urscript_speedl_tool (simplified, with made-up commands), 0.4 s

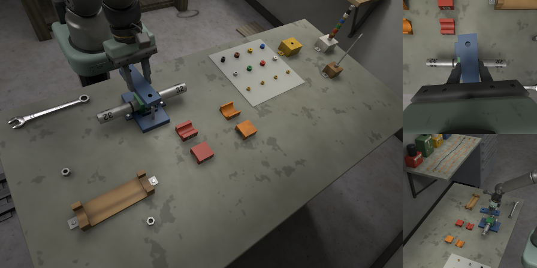R -83 494 459, 18 96 -22, -78 0 -63, 40. Camera 631, 14 83 54, 99 -17 0

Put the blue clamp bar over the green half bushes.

speedl(in_tool([-0.023, -0.038, 0.023, -0.06, 0.02, 0.18]), a=5)
rq_move(186)
